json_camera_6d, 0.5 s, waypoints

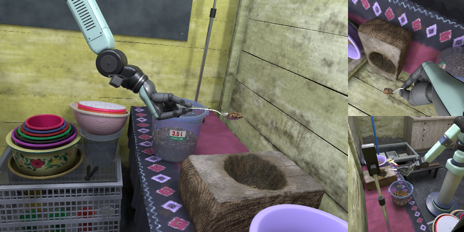R 37 -24 772, 99 4 -10, 0 94 34, 0, tips 16 41 124, 17 51 125, 7 45 63, -10 43 56, -22 42 51. Camera 493, 12 -92 -37
{"arm": {"position": [0.037, -0.024, 0.772], "rotation": [-0.106, 0.339, -0.935, -0.004, 0.940, 0.341], "gripper": 0.000, "thumb": [0.016, 0.041, 0.124], "index": [0.017, 0.051, 0.125], "middle": [0.007, 0.045, 0.063], "ring": [-0.010, 0.043, 0.056], "little": [-0.022, 0.042, 0.051]}}

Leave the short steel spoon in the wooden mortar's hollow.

{"arm": {"position": [0.082, 0.036, 0.675], "rotation": [0.086, 0.364, -0.927, -0.065, 0.931, 0.360], "gripper": 0.000, "thumb": [0.022, 0.073, 0.107], "index": [0.023, 0.022, 0.109], "middle": [0.007, 0.045, 0.063], "ring": [-0.010, 0.043, 0.055], "little": [-0.021, 0.041, 0.052]}}
